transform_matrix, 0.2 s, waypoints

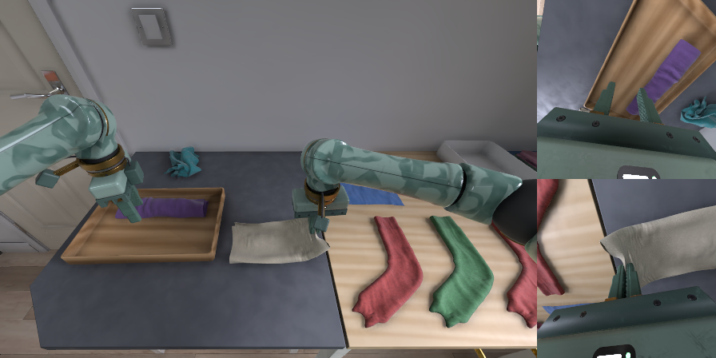R 506 -114 58, 1 -5 -100, -5 100 -5, 4. L 505 295 131, 0 0 -100, 94 34 0, 39. Base. Head 0 42. Camera 192 0 502, 74 0 -67, 0 -100 0
right matrix: -0.999 -0.047 0.010 0.506 -0.048 0.998 -0.048 -0.114 -0.008 -0.048 -0.999 0.058; gripper: 0.004
left matrix: -0.337 0.942 0.001 0.505 0.942 0.337 -0.001 0.295 -0.001 0.000 -1.000 0.131; gripper: 0.039
base: 0.000 0.000 0.000
head: -0.002 0.733

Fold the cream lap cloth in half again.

right matrix: -0.999 -0.039 0.009 0.506 -0.039 0.996 -0.083 -0.104 -0.006 -0.083 -0.997 0.069; gripper: 0.000
left matrix: -0.336 0.942 0.001 0.505 0.942 0.336 -0.002 0.295 -0.002 0.000 -1.000 0.131
